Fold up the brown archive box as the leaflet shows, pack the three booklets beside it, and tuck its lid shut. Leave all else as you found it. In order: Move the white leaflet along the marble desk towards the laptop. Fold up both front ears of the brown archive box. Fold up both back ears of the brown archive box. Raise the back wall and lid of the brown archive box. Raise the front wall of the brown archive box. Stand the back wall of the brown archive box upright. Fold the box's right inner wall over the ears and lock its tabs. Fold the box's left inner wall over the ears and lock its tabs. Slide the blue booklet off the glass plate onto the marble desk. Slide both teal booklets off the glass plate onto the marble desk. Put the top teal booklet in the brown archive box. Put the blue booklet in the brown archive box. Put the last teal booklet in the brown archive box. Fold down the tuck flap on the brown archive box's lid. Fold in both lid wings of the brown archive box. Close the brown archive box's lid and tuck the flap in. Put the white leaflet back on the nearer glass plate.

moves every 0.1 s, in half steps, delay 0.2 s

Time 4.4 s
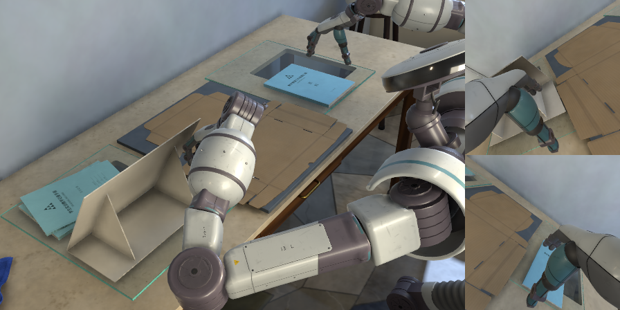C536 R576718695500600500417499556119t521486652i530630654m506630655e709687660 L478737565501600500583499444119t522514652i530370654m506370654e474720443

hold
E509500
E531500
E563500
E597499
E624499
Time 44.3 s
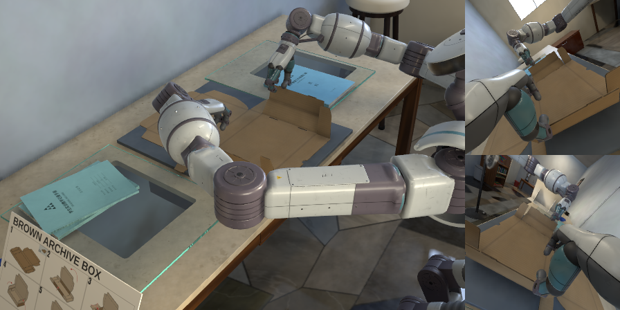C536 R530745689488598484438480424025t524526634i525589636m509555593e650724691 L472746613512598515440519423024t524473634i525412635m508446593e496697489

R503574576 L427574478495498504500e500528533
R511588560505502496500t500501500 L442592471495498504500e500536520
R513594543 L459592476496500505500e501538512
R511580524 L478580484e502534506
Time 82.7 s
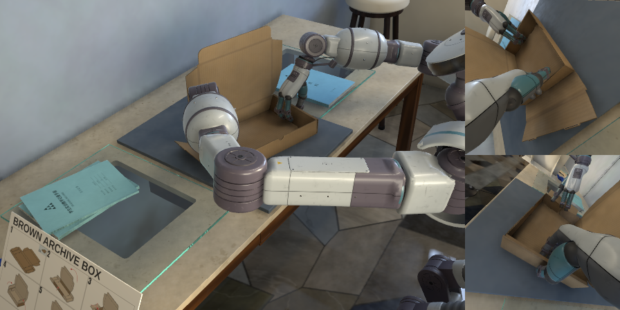C536 R546765678501600501419501441017t522546651i530583654m506584653e675727694 L470761617456590505437473427000t584382599i533399630m507395638e496690490

R508512507480500526500 Li502497502
R506512508481500525500i500479493m501490496 Lm500499501
R506512508483500521500
R506512508485500519500t502515495i500478493m501489495e534522491
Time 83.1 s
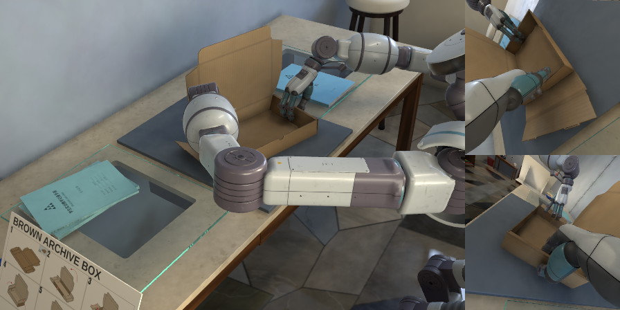C536 R547766678482597487421478443015t522549650i529584655m505585655e685734692 L470761617456590505437473427000t584382599i533399630m506395637e496690490

R501510504492500509500
R496508498507500489500
R491508495519500475500 Lm501499501
R488510494522500470500
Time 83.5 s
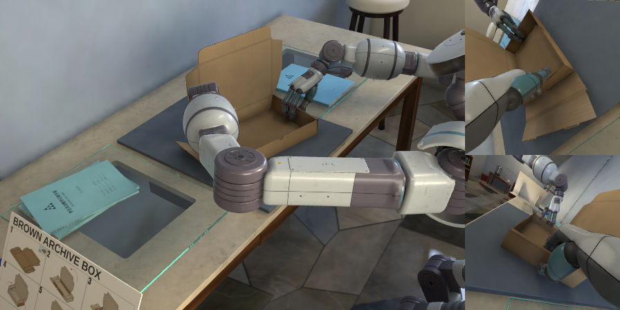C536 R548766679474594481423467445011t522552649i530583655m506584654e688735692 L470761617456590505437473427000t584382599i533399630m506395637e496690490

R489512496521500468500 Li502498502
R490514497523500467500
R492518496524500469500e441466505
R493520498524500469500
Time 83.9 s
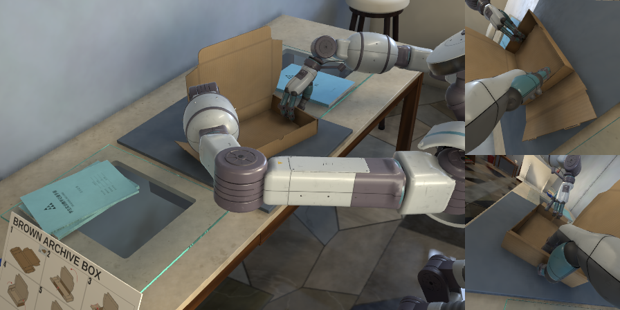C536 R547766678494600495419492442011t522549650i530580654m506581652e677728694 L470761617456590505437473427000t584382599i533400630m507395638e496690490

R494522499523500467500t502518493i499484495m500495499
R496524501523500467500
R498526504522500470500t502523490i500487496m500497500 Lm500499500
R499528506522500470500 Li502498501
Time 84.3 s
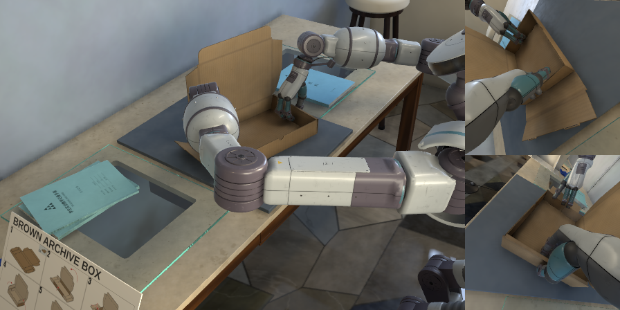C536 R546765677515598511420519443013t522545652i529578652m506579651e664722694 L470761617456590505437473427000t584382599i533399630m507395638e496690490

R501528507518500474500
L499522498
R503522508502500499500 Li502499501
R502514506493500511500t502522492i499491498m500498500
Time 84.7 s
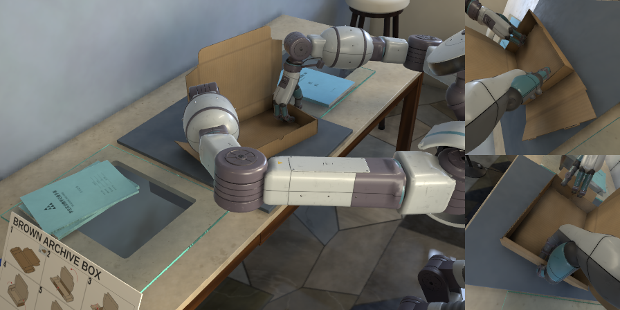C536 R546766677531592522425538446009t522546651i530574651m506577651e655719693 L470761617456590505437473427000t584382599i533399630m507395637e496690490

R502512506491500512500
R501512504
Rt502521492i500487496m500495499 Lm499499501
hold
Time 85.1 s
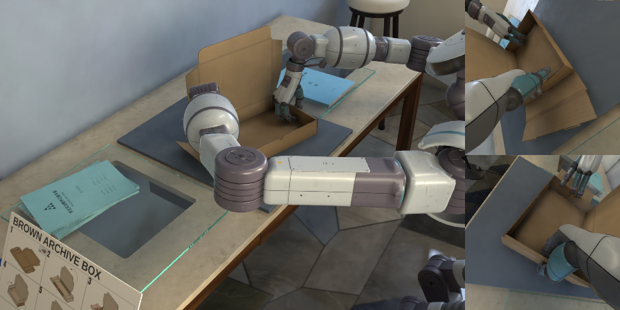C536 R547766678525595518422531445006t522550650i529575652m506577652e660721693 L470761617456590505437473427000t584382599i533400630m507395637e496690490

R497514502
L498508497i502498502
L498486497e501482502
Re501498502 L496458495e503470500
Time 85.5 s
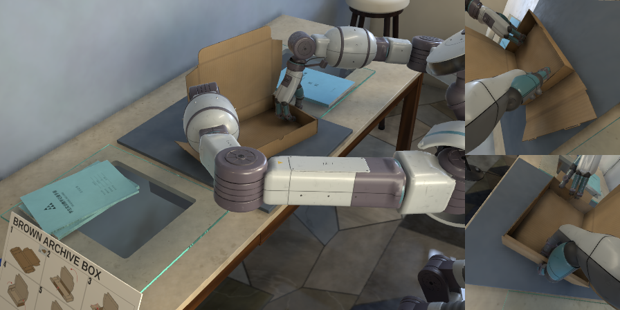C536 R547766678525595518422531445006t522549651i530575652m506576653e660721693 L470761617456590505437473427000t584382599i533400630m507395638e496690490

L494432495i500500499m500501499e505462496
R500512503500498500500t502523491 L488416494i499501498e505462494
L487416493i498501499e503466498
L489436493i499501499e503478498
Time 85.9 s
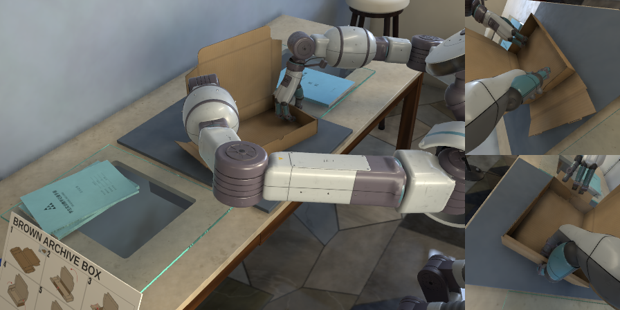C536 R546766678525595518422531445005t522549651i530574652m506576652e660719694 L469752616455589503437471428000t584382599i535398631m506394638e497685489

L492466499e503484498
R498514501 L497498500
hold
hold
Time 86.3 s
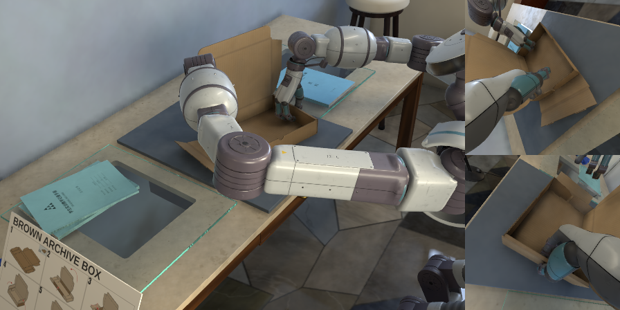C536 R546766678524595518423530444005t522549651i530574652m506576653e660720694 L467738614454589503437470428000t584382599i533399629m506395637e497679488

Lt502503502i499499503m501501500
Lt514526517i497493514m500511496
Lt507564540i493483522m500530487
Lt473597551i492472517m501544467
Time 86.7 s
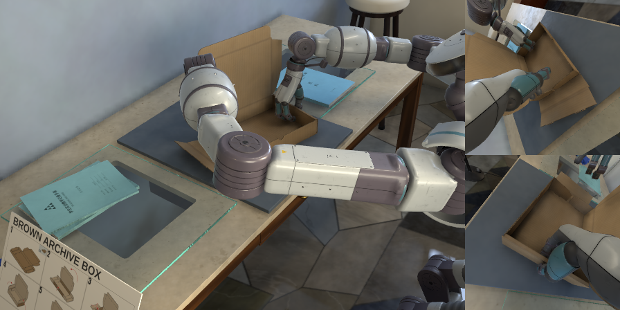C536 R546766678524595518423530444005t522549651i530574652m506576653e660720694 L467738614454589503437470428000t588388603i532397635m507398636e497679488

Lt431604536i492481508m502535465
Lt437570516
hold
Lt489514496i499500500m500503494
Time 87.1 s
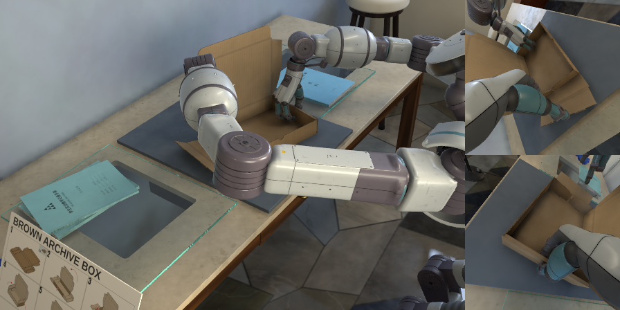C536 R546766678524595518423530444005t522549651i530574652m506576653e660720694 L467738614454589503437470428074t539500655i523370652m508442600e497679488

Lt491506498m500503495
hold
hold
hold
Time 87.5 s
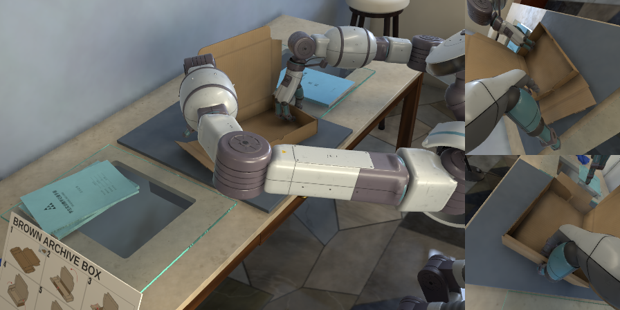C536 R546766678524595518423530444005t522549651i530574652m506576653e660720694 L467738614454589503437470428085t523514652i522370652m508446594e497679488

L495504504501502494500t500498501i500510502
L494506502501504489500t500494501i500514502
L493508501500504487500t500491501i500515501
L491508502500502487500t500490500i500512500
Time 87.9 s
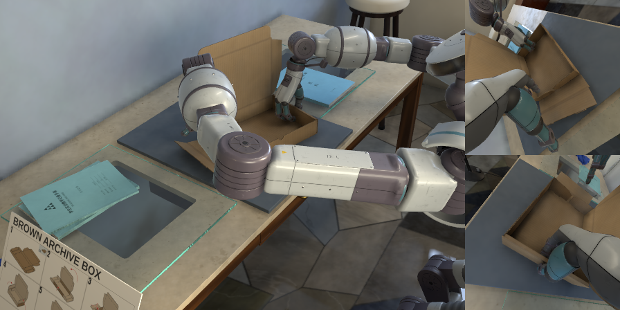C536 R546766678524595518423530444005t522549651i530574652m506576653e660720694 L467738615457590504436472429081t522512652i522376654m508446593e497680489

L492506503500502487500t499490500i499510500
L494508502501504489500t499490500i499510497
L494508502501504489500t500489500i501511491
L491506502500504487500t500490500i502510486
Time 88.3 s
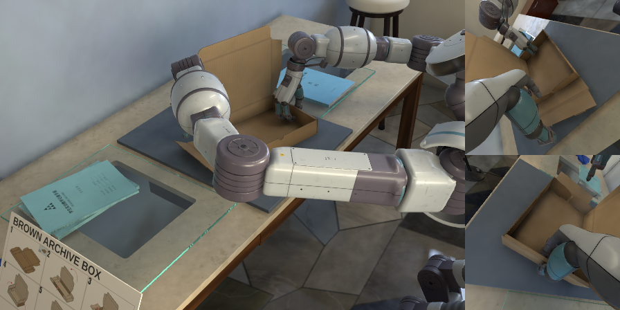C536 R546766678524595518423530444005t522549651i530574652m506576653e660720694 L466739615466594506431480431058t521498653i521394654m508446593e497684491

L491506502500504487500t501490495i503509484
L493510501500502487500t501489487i502509490
L493508501501502489500t502490483i501504495
L491506502501504489500t502491485i501503499
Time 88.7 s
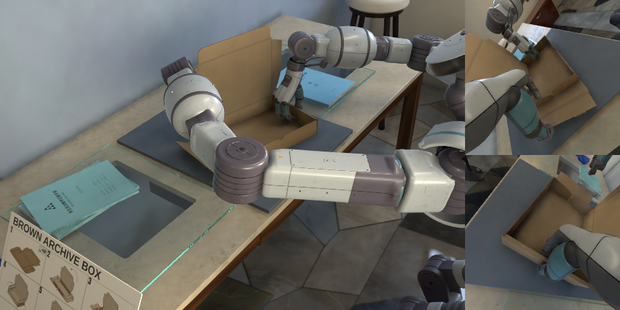C536 R546766678524595518423530444005t522549651i530574652m506576652e660720694 L466741615476597507428487432036t522484648i524408636m508446593e496687493

L494508502499504488500t501496492i500501500
L494510502499502488500t500496497
L492506503501502489500t500497499
L491506502501504489500e499506516
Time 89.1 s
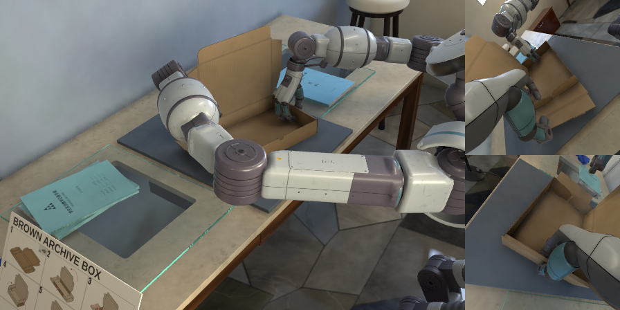C536 R546766678524595518423530444005t522549651i530574652m506576653e660720694 L465742615484598508425493434027t524476634i525411635m508446593e496690496

L493508501500504487500t500501501i500502499e501506514
L494508502500502487500t500499500i500501500
L492510503500504487500
L491508502501504489500i500499500
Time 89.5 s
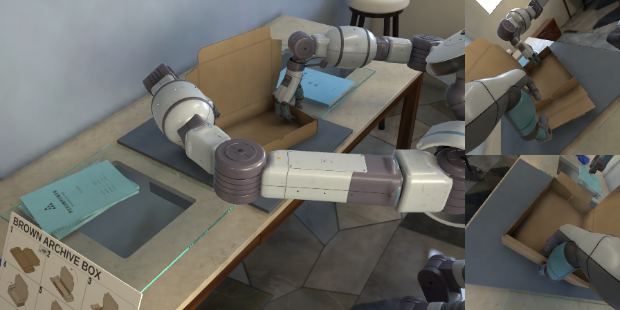C536 R546766678524595518423530444005t522549651i530574652m506576653e660720694 L464743615494599509423501436025t524474634i525412635m508446593e496692499

L491508502501502489500
L493508501500502487500
L494508502499504488500
L492508503499504488500
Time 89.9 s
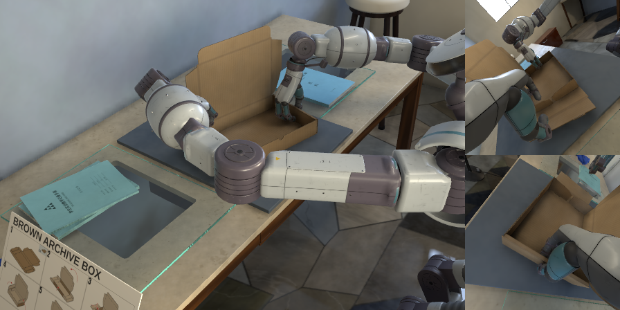C536 R546766678524595518423530444005t522549651i530574652m506576653e660720694 L463744615503599510422509438023t524473633i525411635m508446593e496695503

L491510502501504489500
L490516500500502490500
L482540494498502494500
L475566487497502500500e501522512
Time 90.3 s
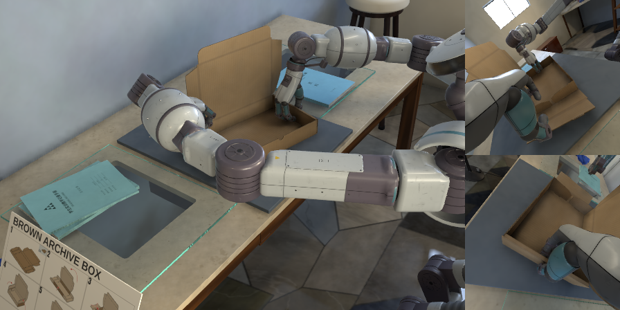C536 R546766678524595518423530444005t522549651i530574652m506576652e660720694 L462745614511599510422515440023t524473633i525411635m508446593e496698507

L476582486495500504500e499524506
L485578491495500504500e501526504
L497574500495500504500e502528503
L506562511496500505500e502522503
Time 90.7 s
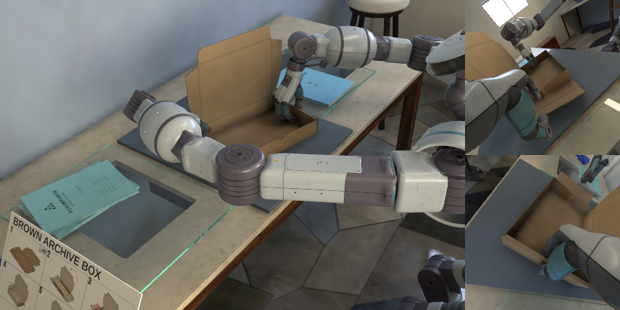C536 R546766678524595518423530444005t522549651i530574652m506576653e660720694 L458761611511599508421513440023t524473633i525411635m508446593e497703509

L524540522e500512503
L536516530
L534482527
L526458523
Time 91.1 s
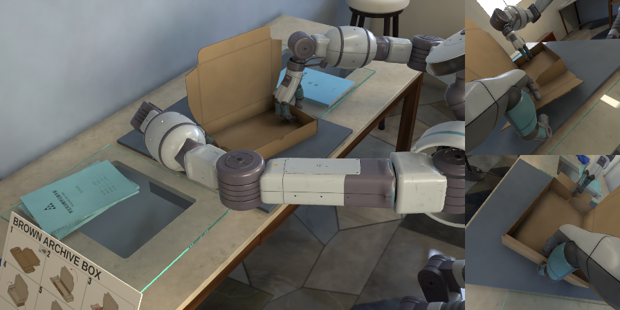C536 R546766678524595518423530444005t522549651i530574652m506576652e660720694 L463769615509599506421510440023t524473633i525411635m508446593e497707510

L524446522
L528448524e500470500
L534452527e500470503
L537458532e501478507
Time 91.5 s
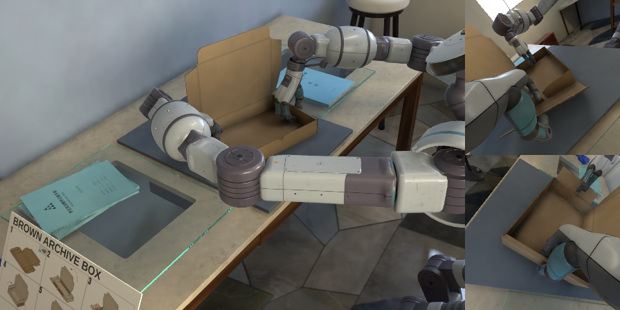C536 R546766678524595518423530444005t522549651i530574652m506576652e660720694 L469759620508599506421510440024t524473634i525411635m508446593e497702510

L543470535502500496500e502488506
L545478538505500494500e502496506
L550490542505500491500t501499499e503506510
L556502545505500491500e503512513
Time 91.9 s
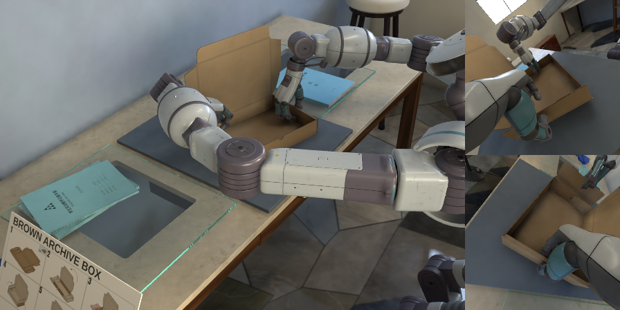C536 R546766678524595518423530444005t522549651i530574652m506576652e660720694 L479751627510599508421513440024t524473634i525411635m508446593e497698511

L554516544507500492500e501518514
L549524540507500492500e503522510
L536522530505500494500t500499500
L522512518504500495500
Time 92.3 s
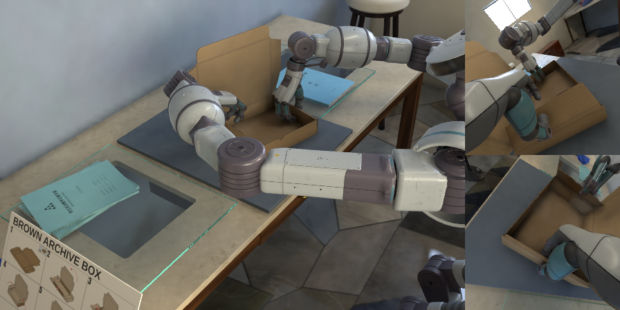C536 R546766678524595518423530444005t522549651i530574652m506576652e660720694 L491753636516598512422520441023t525472633i525411635m508446593e497701514

L489482496
L458450472t500500501
L440436455502500496500e496474475
L434448450505500494500e496482475
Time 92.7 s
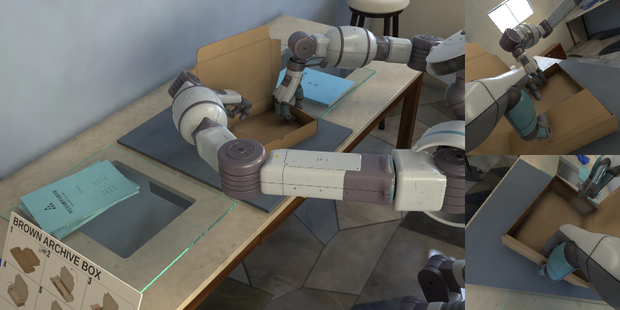C536 R546766678524595518423530444005t522549651i530574652m506576652e660720694 L490748636518598513422522441022t524471633i525411635m508446593e497701514

L427470448505500494500e497494480
L428492450e499500486
L454504467500500497500t500501500
hold
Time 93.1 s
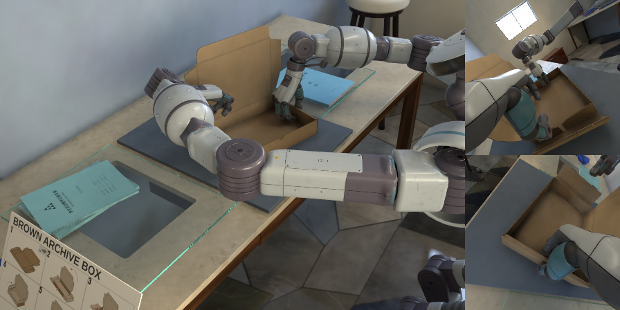C536 R546766678524595518423530444005t522549651i530574652m506576652e660720694 L475740624521596517423527442023t524472633i525411635m508446593e497699509

hold
hold
hold
hold
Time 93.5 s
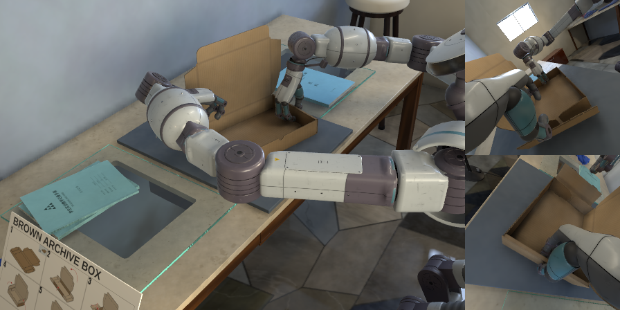C536 R546766678524595518423530444005t522549651i530574652m506576652e660720694 L473740623522596517424528442023t524473633i525411635m508446593e497699509

Lt500500502i500499503m500500501
Lt500506510i499490512m500498514
Lt501520518i501475519m498486538
Lt501533517i502468515m497451556
Lt498533508i505474506m498435545
Lt497522501i505488500m500446521
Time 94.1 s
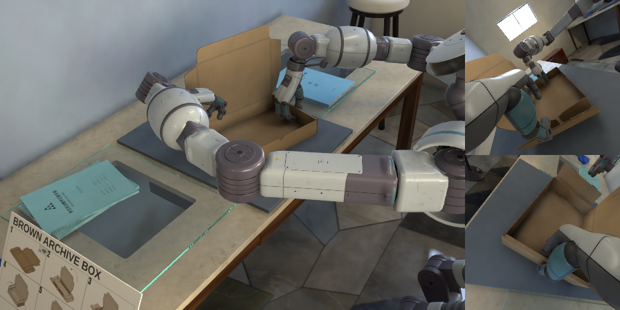C536 R546766678524595518423530444005t522549651i530574652m506576652e660720694 L473740623522596517424528442049t525485648i524392652m507440621e497699509

Li503494499m501472503
Lt498503499m500485499
hold
hold
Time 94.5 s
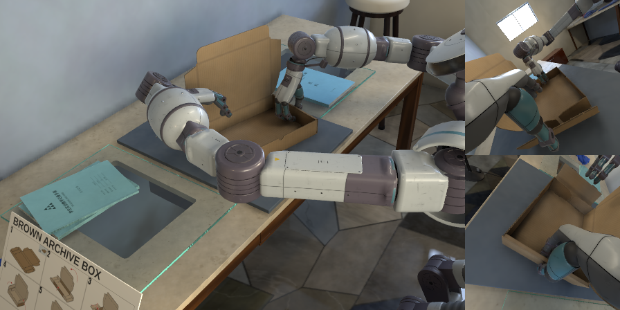C536 R546766678524595518423530444005t522549651i530574652m506576652e660720694 L473740623522596517424528442119t522514652i530372654m506377655e497699509

Lm500498500
hold
L492504496t500492501i500505501m500504500
L480506488500500497500t500488501i500509501m500508500
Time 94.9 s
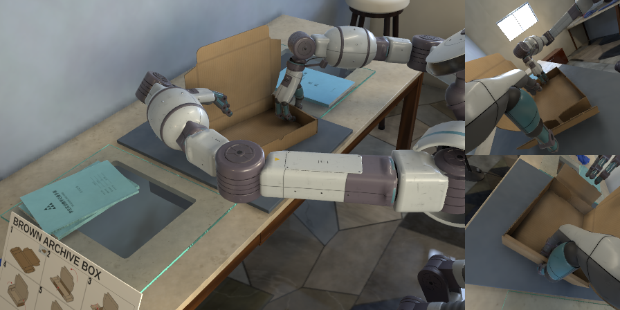C536 R546766678524595518423530444005t522549651i530574652m506576652e660720694 L473740623522596517424528442119t521514652i530370654m506370654e497699509

L471508479502500496500t500487501i500511500m500511500
L470508478502500496500t500488500i500510500m500511500
L470508478t500489500i500510500m500511500
L470510478502500496500t500489500i500510500m500511500e500500497
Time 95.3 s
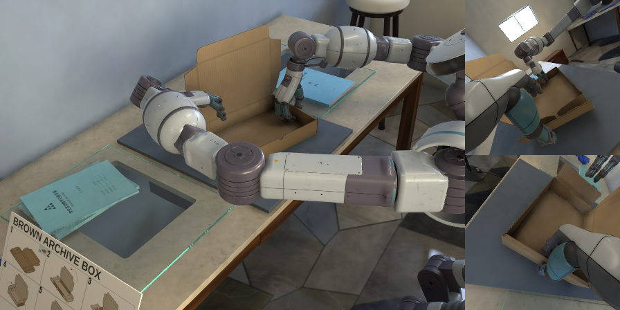C536 R546766678524595518423530444005t522549651i530574652m506576652e660720694 L469741619524595518424530442096t521499653i530383654m506381654e496701508

L470510478t500489500i500511500m500511500
L469508476503500498500t500489500i500510500m500511500
L470508478t500489500i500511500m500511500
L469510476500500497500t500491500i500511500m500511500
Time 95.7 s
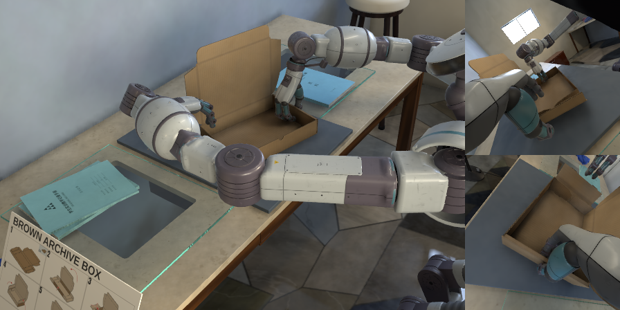C536 R546766678524595518423530444005t522549651i530574652m506576652e660720694 L463742614526594520425533443069t521485653i529396655m506395654e496702507

L470508478502500496500t500491500i500511500m500511500
L470508478502500496500t500492500i500511500m500511500
L471508479500500497500t500493500i500505500m500505500
L474512482500500497500t500498500i500504500m500505500
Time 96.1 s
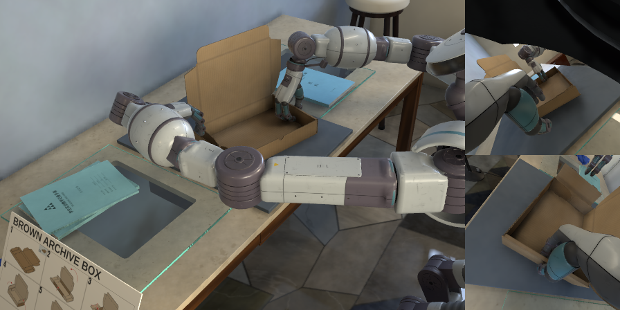C536 R546766678524595518423530444005t522549651i530574652m506576652e660720694 L456743608529593522426536443044t521474653i529410655m506409654e497704508

L479514486502500496500t500498500
L485516491t501497499i500504499
L488516494502500499500t500501500i500501500
L489516496502500496500t500499500i500501500
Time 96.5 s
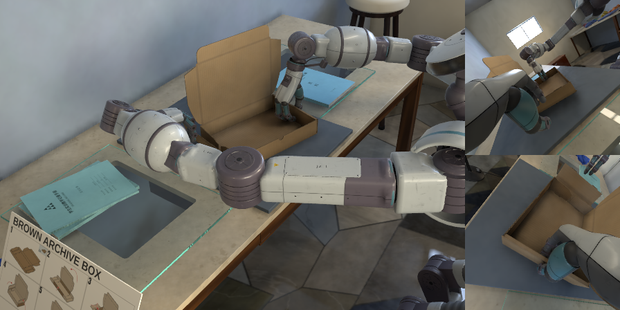C536 R546766678524595518423530444005t522549651i530574652m506576652e660720694 L452746605531592523427539444036t521470653i529414654m506414654e497705511

L489518496t500493499i500505499m500502499
L490520497500500497500t500499500i500499500m500501500e503502510
L492520496502500499500
L494524499502500499500m500499501
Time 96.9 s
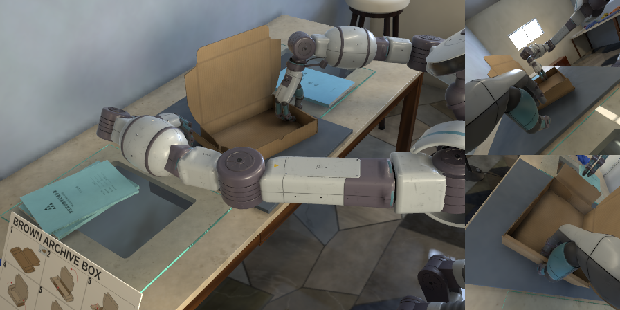C536 R546766678524595518423530444005t522549651i530574652m506576652e660720694 L450749603533591525428541444029t522466652i529418654m506415654e497707513

L498532501
L501536504
L501536504e504528505
L502538506e504528505
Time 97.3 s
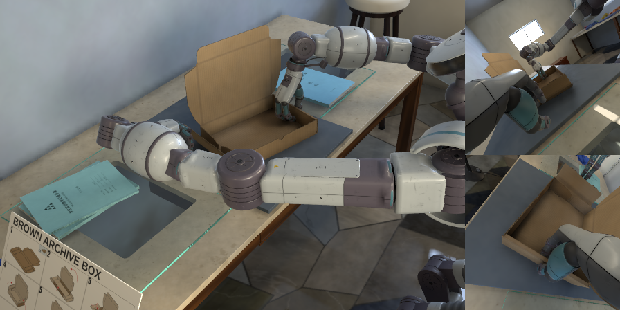C536 R546766678524595518423530444005t522549651i530574652m506576652e660720694 L450755603533591525428542445035t521469653i529414654m506414655e498710514

L513534513500500497500e502522496
L534518527504500495500e498518481
L549504540507500492500
L556496545508500491500
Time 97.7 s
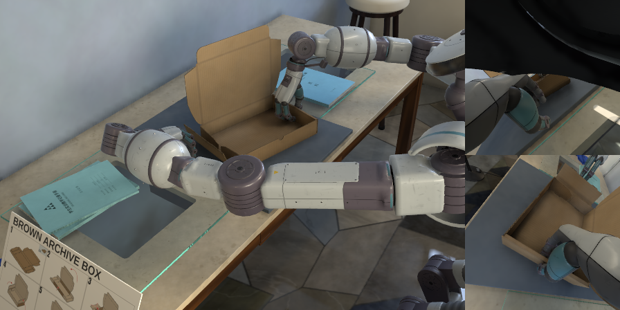C536 R546766678524595518423530444005t522549651i530574652m506576652e660720694 L454761606535590526429544445035t521469653i529414654m506414655e498715513

L554490544507500492500e502530483
L548478539504500495500
L541466534
L540464532
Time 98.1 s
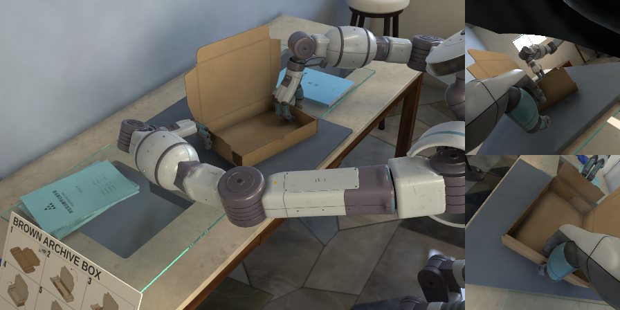C536 R546766678524595518423530444005t522549651i530574652m506576652e660720694 L466758615539587530431549447034t521469653i529414654m506415655e498720509

L540474532497500502500
L543492535491500512500e496482495
L544506537485500519500m499499500e496470501
L540518535478500527500
